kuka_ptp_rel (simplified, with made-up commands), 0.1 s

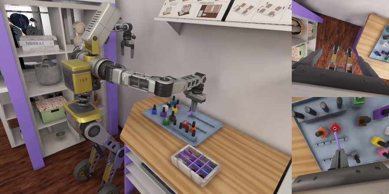R joints 83 77 -84 77 -91 88 2, 425 -530 109, 1 1 -100, 4 100 1, 3. L joints 128 30 -98 97 -56 97 -114, 391 101 334, 0 0 -100, 0 -100 0, 110. Torso joints 378. Base. Camera -452 -981 628, 64 64 -43, 72 -69 5

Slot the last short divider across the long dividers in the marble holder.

R: PTP_REL {A1 -0.18, A2 3.69, A3 0.54, A4 1.84, A5 0.34, A6 0.41, A7 -1.82}
R: GRIP(0.0)
